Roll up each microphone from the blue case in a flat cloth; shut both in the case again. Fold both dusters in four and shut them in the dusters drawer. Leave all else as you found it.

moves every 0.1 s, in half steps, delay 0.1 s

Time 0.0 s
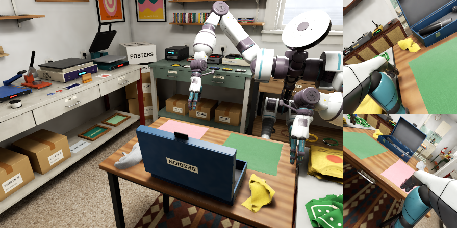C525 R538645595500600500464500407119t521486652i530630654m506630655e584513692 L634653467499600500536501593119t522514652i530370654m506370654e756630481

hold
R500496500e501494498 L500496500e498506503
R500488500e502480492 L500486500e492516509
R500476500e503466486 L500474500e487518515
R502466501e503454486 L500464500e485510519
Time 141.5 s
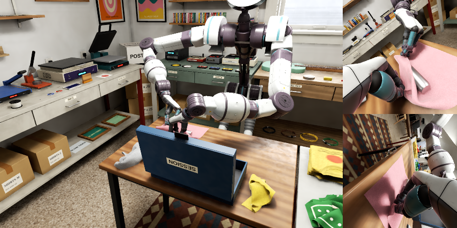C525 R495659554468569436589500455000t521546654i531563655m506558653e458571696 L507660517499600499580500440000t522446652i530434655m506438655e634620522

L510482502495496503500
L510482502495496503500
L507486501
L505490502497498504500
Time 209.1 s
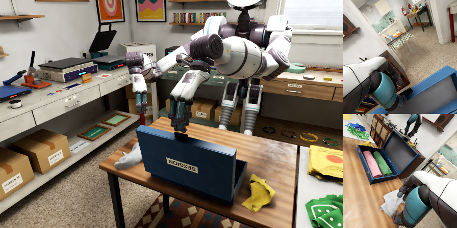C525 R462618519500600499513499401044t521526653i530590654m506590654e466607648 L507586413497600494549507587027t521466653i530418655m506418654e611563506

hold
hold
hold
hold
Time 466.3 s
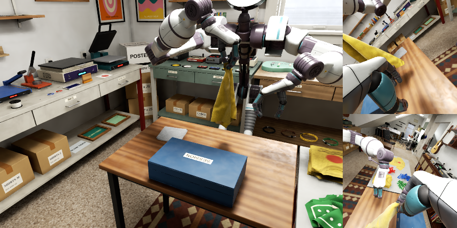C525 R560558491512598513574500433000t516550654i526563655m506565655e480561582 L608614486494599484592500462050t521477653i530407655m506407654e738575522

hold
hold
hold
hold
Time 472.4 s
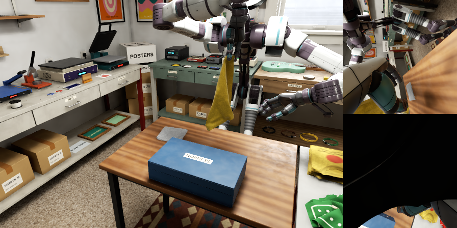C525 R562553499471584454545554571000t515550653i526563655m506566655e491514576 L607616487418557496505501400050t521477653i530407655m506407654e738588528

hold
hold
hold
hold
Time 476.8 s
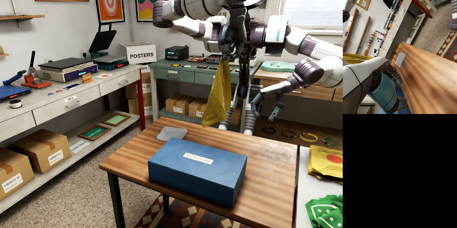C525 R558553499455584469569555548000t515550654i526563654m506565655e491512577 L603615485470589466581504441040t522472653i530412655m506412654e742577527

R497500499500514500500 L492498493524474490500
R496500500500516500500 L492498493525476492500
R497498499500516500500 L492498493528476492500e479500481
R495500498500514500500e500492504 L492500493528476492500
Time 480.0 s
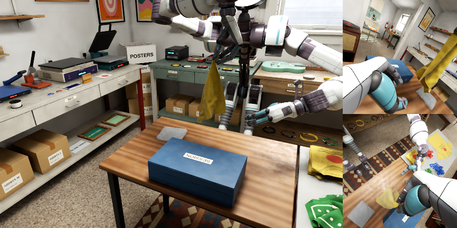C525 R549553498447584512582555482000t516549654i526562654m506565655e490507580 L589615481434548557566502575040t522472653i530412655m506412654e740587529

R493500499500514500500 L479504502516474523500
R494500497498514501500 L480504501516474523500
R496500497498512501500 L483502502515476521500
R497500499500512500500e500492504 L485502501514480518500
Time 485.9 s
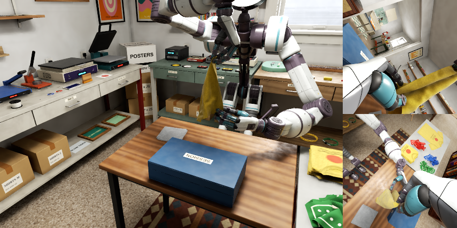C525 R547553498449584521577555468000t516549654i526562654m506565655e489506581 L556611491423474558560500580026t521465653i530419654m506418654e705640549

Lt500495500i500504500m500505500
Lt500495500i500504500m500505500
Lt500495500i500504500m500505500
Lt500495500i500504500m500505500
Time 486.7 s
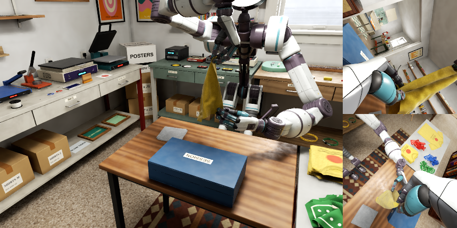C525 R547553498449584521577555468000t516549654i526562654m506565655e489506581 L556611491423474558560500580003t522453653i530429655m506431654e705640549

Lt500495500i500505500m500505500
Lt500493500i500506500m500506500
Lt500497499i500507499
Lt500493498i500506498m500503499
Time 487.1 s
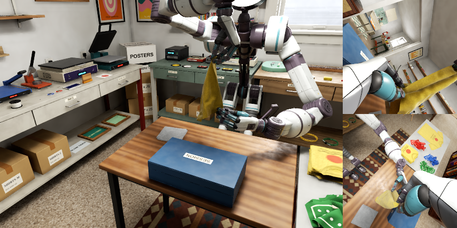C525 R547553498449584521577555468000t516549654i526562654m506565655e489506581 L556611491423474558560500580000t522451655i530432656m506436655e705640549

Lt501482494i499512496m500506497
Lt502473491i499516494m501508496
Lt503469488i499520492m501509495
hold
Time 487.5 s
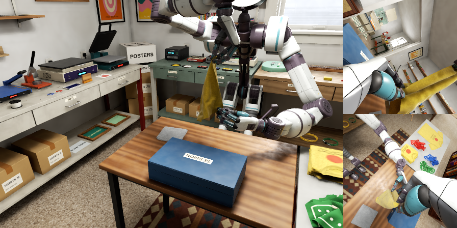C525 R547553498449584521577555468000t516549654i526562654m506565655e489506581 L556611491423474558560500580000t521451655i530433656m506438655e705640549

L499500498
hold
hold
hold
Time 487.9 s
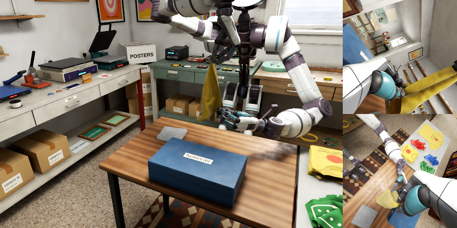C525 R548553498449584521577555468000t516549654i526562654m506565655e489506581 L556611491423474558560500580000t521449654i532433656m506438655e704640549

hold
hold
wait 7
R502500504499500498500 L499500498497502499500
R504500507 L498498496495504498500
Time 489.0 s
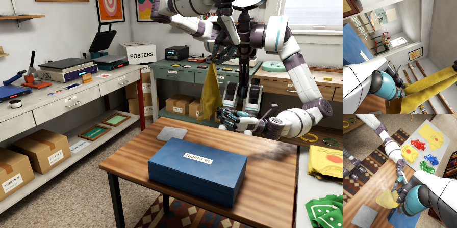C525 R548553498449584521577555468000t516549654i526562654m506565655e489506581 L556611491423474558560500580000t521449654i532433656m506438655e704640549

R506502512496500497500 L498496492490506498500
R512502519494498497500 L497496490485510497500
R515504524491498496500 L497496486480512497500t503472489e484476461
R516504526491498496500 L494494485478514496500e483472455
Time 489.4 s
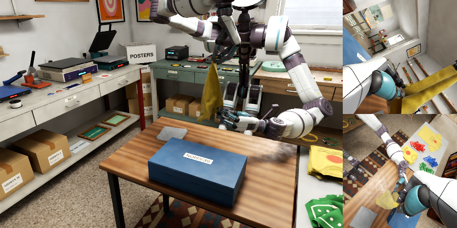C525 R549553501451585518579552467000t516549654i526562654m506565655e487507583 L556611490426481564565505576000t521449654i532433656m506438655e703638546

R516506528491498496500 L494494485477516494500e480472456
R516506528492498493500 L494492485477516494500e478474457
R516506528492498493500 L494490485477516494500
R516508528492498493500 L495492487477516494500
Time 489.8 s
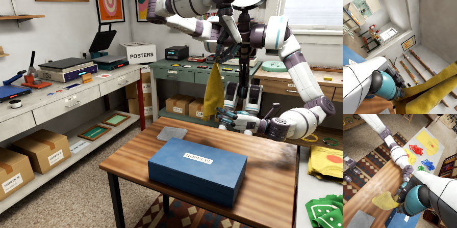C525 R553554506453588511581548465000t516549654i526562654m506565655e483507588 L555610487433494574572515567000t521448654i532433656m506438655e699633537

R518508527490500494500 L495490487477516494500
R518510527490500494500 L495488487477516494500
R516512528491498496500e482502523 L494486488475516495500
R516512526493498495500 L494486489475516495500
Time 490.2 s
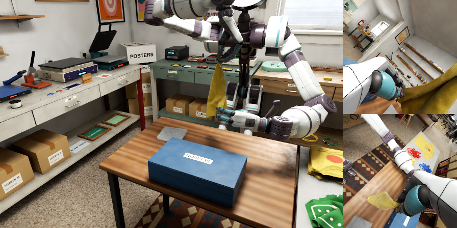C525 R557556511457590505583542463000t516549654i526562654m506565655e479509592 L554609485441509580580522556000t521448654i532433656m506438655e694628529

R517510525492498493500 L495486491477516494500
R517512525492498493500 L495488491477516494500
R517514525490498494500 L493484490477516494500
R516514523490498494500 L494484492475516495500
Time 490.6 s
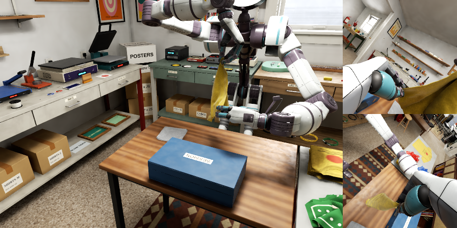C525 R560559516460591499585537462000t516549654i526562654m506565655e475511596 L554607483451524584586527543000t521448654i532433656m506438654e689621522

R515514524490498494500 L494482492475516495500
R515514524491498496500 L495482494475516495500
R516516523491498496500e485508519 L495482494477516494500
R515516521493498495500e487506518 L495484496477516494500
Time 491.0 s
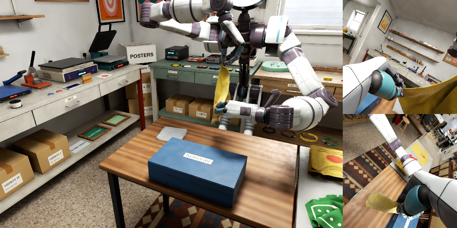C525 R563562520463592492586532461000t516549654i526562654m506565655e472513600 L553604482461540583591530528000t521448654i532433656m506438654e683615515

R515516521492498493500 L495482496477516494500
R515518521490498494500 L494484497477514494500
R515518521490498494500 L494480497477514494500
R515518521490498494500 L495478498475516495500
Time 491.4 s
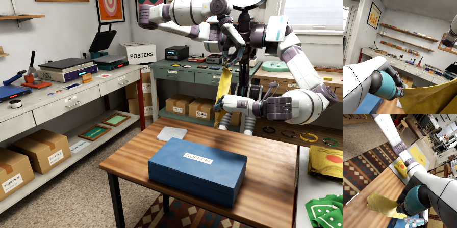C525 R567565524466593486588526460000t516549654i526562654m506564655e469515603 L552601481471554579594530514000t521447654i532433656m506439654e678607510

R515520519491498496500 L497480499475516495500
R514518518491498496500 L496480500477516494500
R515520517492498493500 L497480499477516494500
R516520519492498493500 L496478502477516494500e482456478
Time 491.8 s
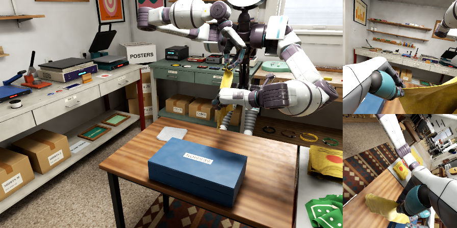C525 R570569528470593480589520460000t516549654i526562654m506564655e467518606 L552598481482567572596527499000t521447654i532433656m506439654e673600506

R514522518490498494500 L497478504475516495500
R513520516491498496500e489510514 L496476505475516495500
R513522516491498496500 L496478505477516494500
R513522516491498496500 L497478506477516494500
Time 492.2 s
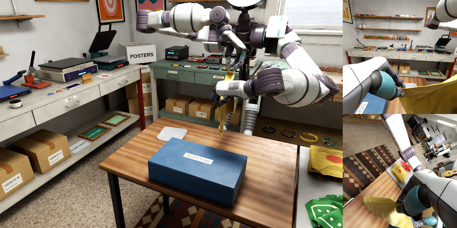C525 R573573531473593474590515460000t516549654i526562654m506564655e465521609 L552594481492579560596522485000t521447654i532433656m506439654e670593502

R512522514490498494500 L498478505477516494500
R512524514490496494500 L499478507477516494500
R512524514490498494500 L499478507477516494500
R514522513490498494500 L500478509477516494500
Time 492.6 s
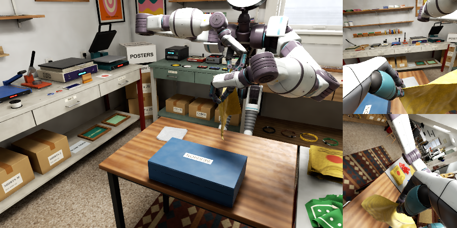C525 R576578533477592467592509461000t516549654i526562654m506564655e463525611 L552591482501588548595515471000t521447654i532433656m506439654e666586499

R513524511490498494500 L500478509475516495500
R512524510491498496500 L498478510478516496500
R509522509493498495500 L498480510479514495500
R508518507494498497500e495514507 L500484509482512496500
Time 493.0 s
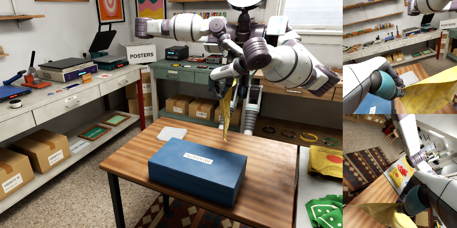C525 R578582536481590461592503461000t516549654i526562654m506564655e461530612 L552587483509594532591506459000t521447654i532433656m506439654e664580497

R505514506494498497500 L501488506486508498500
R505508504 L501492506492506497500
L502498504
hold
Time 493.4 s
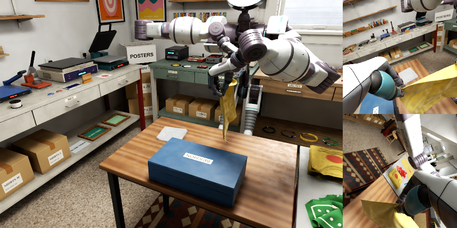C525 R579585537483589458593500462000t516549654i526562654m506564655e460533614 L552585484512596523589500454000t521447654i532433656m506439654e663576496

R500500500
hold
hold
hold
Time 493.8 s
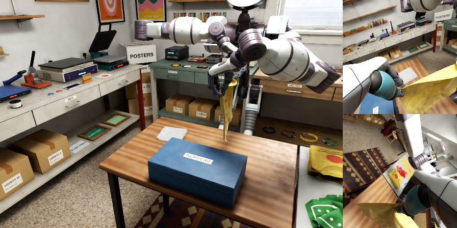C525 R579585537483589458593500462000t516549654i526562654m506564655e460533614 L552585484512596524589500454000t521447654i532433656m506439654e662576496

hold
hold
hold
hold
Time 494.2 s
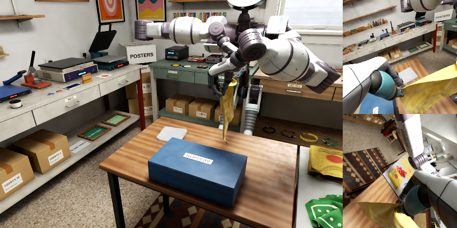C525 R579585537483589458593500462000t516549654i526562654m506564655e460533614 L552585484512596524589500454000t521447654i532433656m506439654e662576496

L500500500498500501500
hold
hold
hold
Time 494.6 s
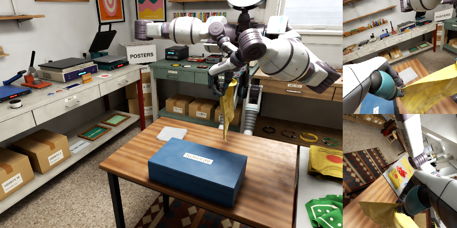C525 R579585537483589458593500462000t516549654i526562654m506564655e460533614 L552585484512597523589500454000t521447654i532433656m506439654e662576496

hold
hold
hold
hold
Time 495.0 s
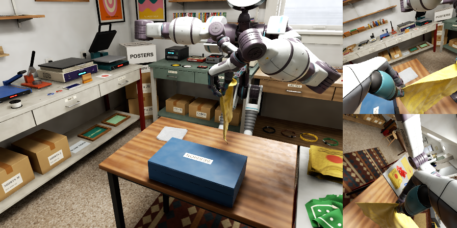C525 R579585537483589458593500462000t516549654i526562654m506564655e460533614 L552585484512597523589500454000t521447654i532433656m506439654e662576496

hold
hold
hold
hold
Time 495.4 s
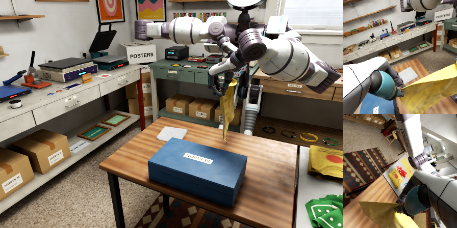C525 R579585537483589458593500462000t516549654i526562654m506564655e460533614 L552585484512597523589500454000t521447654i532433656m506439654e662576496

hold
hold
hold
R501506497498500501500 L502504499
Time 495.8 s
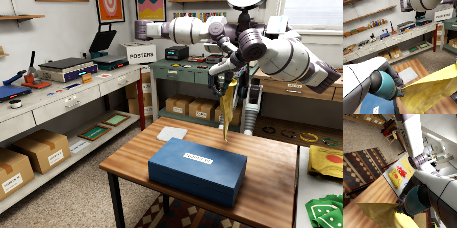C525 R579585537483589458593500462000t516549654i526562654m506564655e460533614 L552585484512597523589500454000t521447654i532433656m506439654e662576496

R503512496496500502500 L503510496498500501500
R507524496495500503500 L505522493496500502500
R510534493493500504500 L509532491495500503500
R513546491488500504500 L514542488493500504500e527516504
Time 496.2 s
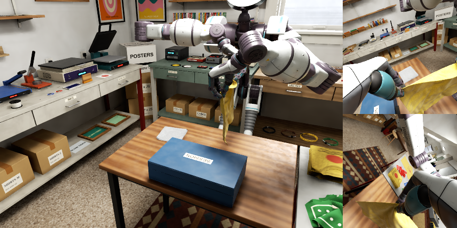C525 R580588536482588456593500462000t516549654i526562654m506564655e460535613 L553587483511597521589500454000t521447654i532433656m506439654e663577496

R515550490487500505500 L517546485493500504500e530516505
R521550489487502505500 L520546483493500504500e530518505
R524546485489502506500 L523542484496500505500e529520508
R530544484491502505500 L528542481e531518507
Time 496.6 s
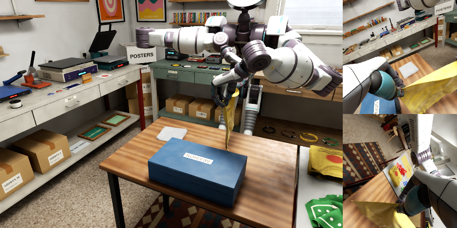C525 R584597533479583449592500462000t516549654i526562654m506564655e462543607 L556596480509598517589500454000t521447654i532433656m506439654e669580497

R534540483491502505500 L534536478498500501500
R538540483490502503500 L534538478
R537536481488502504500 L535534477
R537536481491504505500e536538448 L536534479
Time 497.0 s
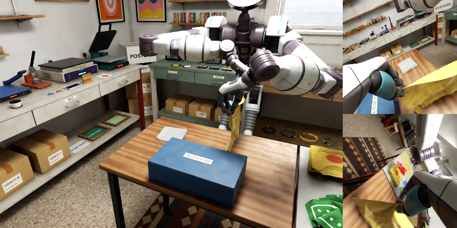C525 R590605529476579444592500460000t516549654i526562654m506564655e467552598 L563604476508598516589500454000t521447654i532433656m506439654e675584499

R538536483493504504500 L536532479
R542534481493504504500 L539534480
R542534481495504503500 L539532480
R541532479495506503500 L539530480
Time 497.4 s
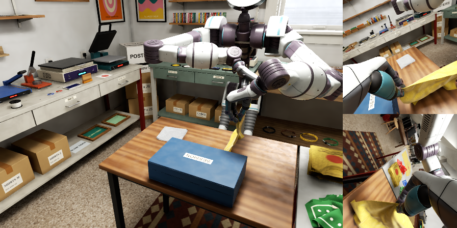C525 R598612525472576441591500458000t516549654i526562654m506564655e475560588 L570611471508598516589500454000t521447654i532433656m506439654e680586500

R539532480495506503500 L539530480
R540534482e544534459 L537532481
R540536482496504502500e542532463 L536536482
R536536482e543534469 L536538482
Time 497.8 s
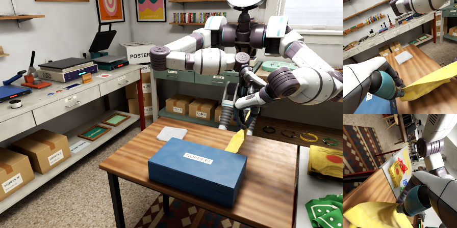C525 R606619521469574440589500455000t516549654i526562654m506564655e484568579 L578617467508598516589500454000t521447654i532433656m506439654e686588502

R536538482497504499500e540536473 L536538482
R532542483499504498500 L532540483
R533542485500506500500 L530540484
R532542483 L532540483e520506508
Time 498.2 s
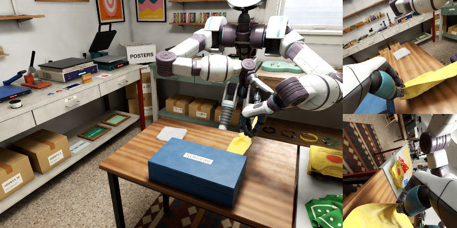C525 R612627518467573441588500452000t516549654i526562654m506564655e492575573 L585625464508598516589500454000t521447654i532433656m506439654e690591504

R534540483498504501500 L532540483e520504508
R530538484 L531538486
R525532487500504500500 L524534490
R518522491 L518522491
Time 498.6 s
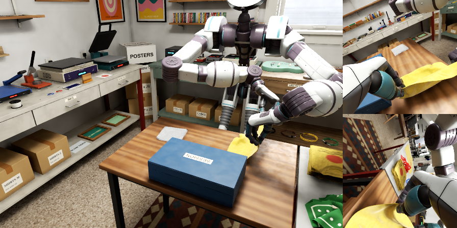C525 R619634514465573441586500449000t516549654i526562654m506564655e500582569 L591633461508598516589500454000t521447654i532433656m506439654e694592506

R511514494 L511512494
L505506497
hold
R500500500
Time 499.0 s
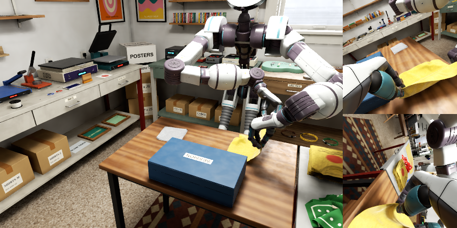C525 R621637513465573442586500448000t516549654i526562654m506564655e503585568 L593636460508598516589500454000t521447654i532433656m506439654e695593506

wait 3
R504502498 L504502498
R507504496500502500500 L507504496
R516510492 L516508492
R523514488500502500500e527510486 L523512488
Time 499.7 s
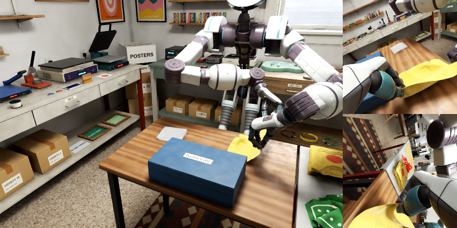C525 R621637513465573442586500448000t516549654i526562654m506564655e504585568 L593636459508598516589500454000t521447654i532433656m506439654e695593506

R530518484499502498500e535512484 L530518484
R534518483499504498500 L534520483
R536520482 L536522482
R536520483500504500500 L536520482500502500500
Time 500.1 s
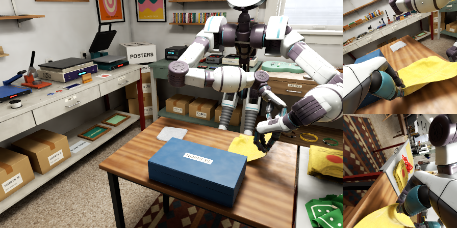C525 R627641510464573442584500447000t516549654i526562654m506564655e510588565 L599639457508598516589500454000t521447654i532433656m506439654e697594507

R536520483 L536518482
R538518483498502501500e543514482 L535516480
R537516481498502501500e541510483 L536518482
R537516481500504500500e542510485 L537516481
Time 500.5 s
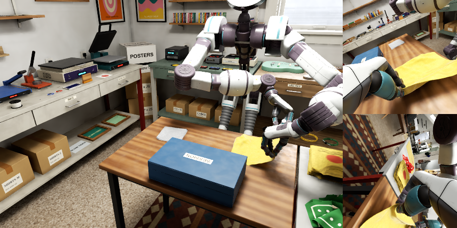C525 R634645507462573443583500445000t516549654i526562654m506564655e519592562 L606643453508598516589500454000t521447654i532433656m506439654e700594508

R537516481e541512488 L537514481
R537516481e541512488 L535514480
R535514484499502498500e537516490 L534516483
R528510485e532530501 L530512484
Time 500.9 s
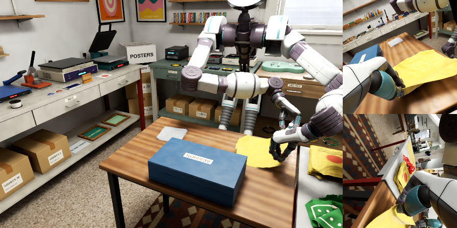C525 R642648503461573444582500443000t516549654i526562654m506564655e527594559 L613646449508598516589500454000t521447654i532433656m506439654e702594509

R521506489e523540510 L521508489
R512504494e516536514 L512504494
R505502497e509522509 L505502497
hold
